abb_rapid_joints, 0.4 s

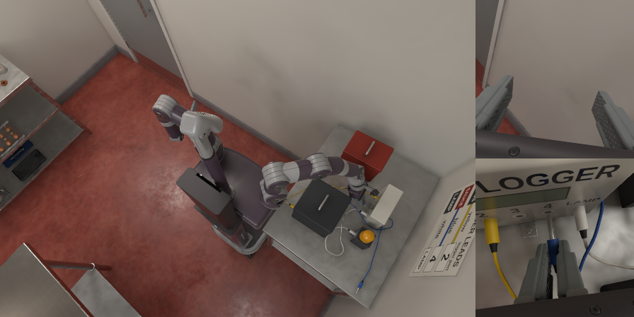R joints 40 2 77 61 131 -37 87, 313 -536 53, -13 -48 -87, -99 0 15, 12. L joints 102 0 53 125 -71 -75 -161, 204 488 179, 83 50 -25, 56 -78 28, 94. Torso joints 695. Base. Camera -250 -379 1451, 26 31 -91, 60 -79 -10
T_ROB_R: MoveAbsJ [40.4,2.4,76.8,60.9,130.8,-36.6,87.0], vmax, fine, tool0;
T_ROB_R: g_MoveTo 12.1;
T_ROB_L: MoveAbsJ [102.2,-0.2,53.0,125.0,-71.3,-74.6,-161.1], vmax, fine, tool0;
T_ROB_L: g_MoveTo 94.0;
Set_torso [694.7];
Set_base [0.0,0.0,0.0];

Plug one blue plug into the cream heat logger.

T_ROB_R: MoveAbsJ [41.5,4.2,75.7,59.8,130.8,-36.3,85.8], vmax, fine, tool0;
T_ROB_R: g_MoveTo 0.0;
Set_base [0.0,-0.1,0.0];
